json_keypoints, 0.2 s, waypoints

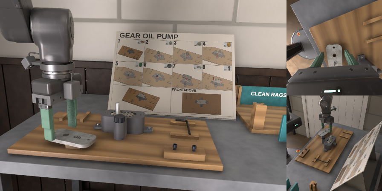R 451 133 49, 0 1 -100, 100 -2 0, 69. Camera 33 -207 272, 91 31 -27, 33 -94 3
{"arm": {"points": [450.3, 132.3, 169.0, 406.3, 134.1, 48.9, 495.0, 132.5, 49.1]}}

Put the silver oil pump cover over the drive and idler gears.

{"arm": {"points": [450.2, 134.0, 159.3, 426.2, 134.3, 39.2, 474.9, 133.4, 39.4]}}
